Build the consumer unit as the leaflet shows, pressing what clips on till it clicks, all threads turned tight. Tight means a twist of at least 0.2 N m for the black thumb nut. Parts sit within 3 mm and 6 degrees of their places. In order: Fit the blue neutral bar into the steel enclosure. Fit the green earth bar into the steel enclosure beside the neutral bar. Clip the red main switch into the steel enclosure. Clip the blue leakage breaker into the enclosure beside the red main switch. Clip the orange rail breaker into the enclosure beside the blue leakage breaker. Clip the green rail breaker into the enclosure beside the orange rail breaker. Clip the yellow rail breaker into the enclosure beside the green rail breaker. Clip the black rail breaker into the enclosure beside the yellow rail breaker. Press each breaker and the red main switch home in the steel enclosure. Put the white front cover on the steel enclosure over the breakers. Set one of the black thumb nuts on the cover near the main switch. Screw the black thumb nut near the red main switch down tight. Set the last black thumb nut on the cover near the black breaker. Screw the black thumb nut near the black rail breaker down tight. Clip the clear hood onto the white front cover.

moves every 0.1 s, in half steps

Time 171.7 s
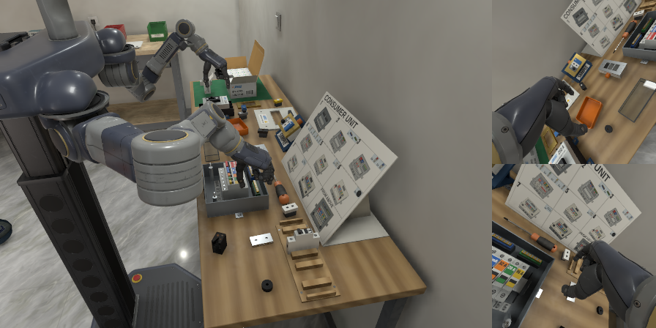C534 R504630418500600499599500515039t515510624i515584626m506543574r490541566l478539559e470560340 L468608553500600500403500526049t515497624i515409626m506456574r490460566l479461560e388609557

R566500417e438494440
R566500417e445490455
R565500416502498499500
R563498417
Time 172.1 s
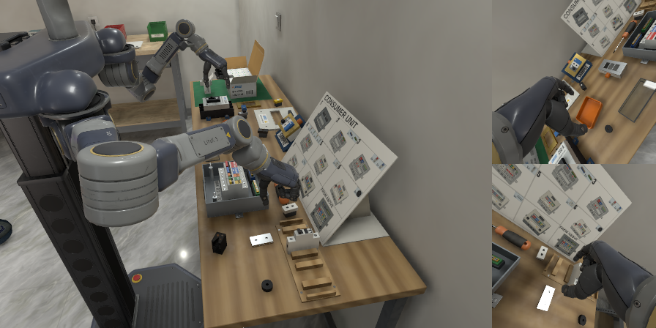C534 R519630400500600500599500516039t515510624i515584626m506543574r490541566l478539559e458558329 L468608553500600500403500526049t515497624i515409626m506456574r490460566l479461560e388609557

R561500421e470500481
R552512434e487506490
R536524450e496516495
R519534473e500520497
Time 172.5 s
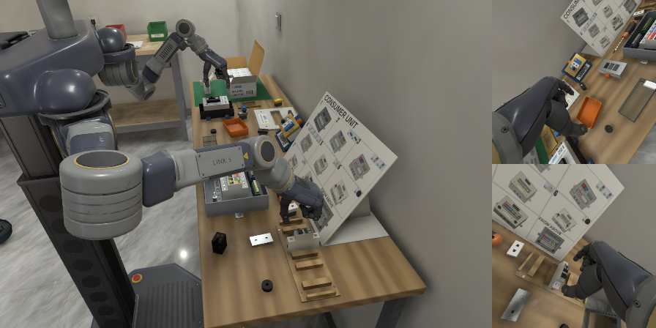C534 R530634387500600500599500516039t515510624i515584626m506543574r490541566l478539559e453560326 L468608553500600500403500526049t515497624i515409626m506456574r490460566l479461560e388609557

R506538489e504522499
R500524497e506518500
Re503508500
hold
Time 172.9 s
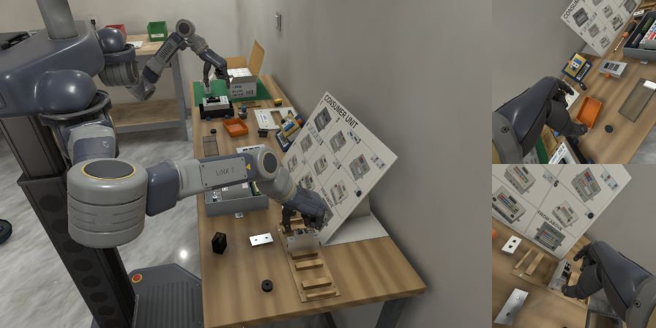C534 R530638386500600500599500516039t515510624i515584626m506543574r490541566l478539559e454563326 L468608553500600500403500526049t515497624i515409626m506456574r490460566l479461560e388609557

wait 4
R498498501
hold
R497498500
hold
hold
